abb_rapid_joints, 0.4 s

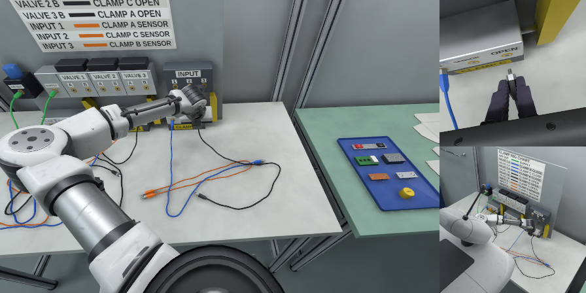R joints -55 100 101 104 -72 -58 -57, 848 39 76, 50 0 -87, 0 -100 0, 13. Torso joints 664. Base. Head -4 48. Camera 249 -5 604, 67 -5 -74, -7 -100 0
MoveAbsJ [-55.1,99.5,101.1,103.8,-71.6,-58.3,-56.8], vmax, fine, tool0;
g_MoveTo 12.5;
Set_torso [663.7];
Set_base [0.0,0.0,0.0];
Set_head [-4.0,48.0];

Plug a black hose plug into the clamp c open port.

MoveAbsJ [-53.7,99.1,101.7,101.2,-72.3,-57.7,-55.6], vmax, fine, tool0;
g_MoveTo 0.0;
Set_torso [662.7];
Set_base [-0.1,0.0,0.0];
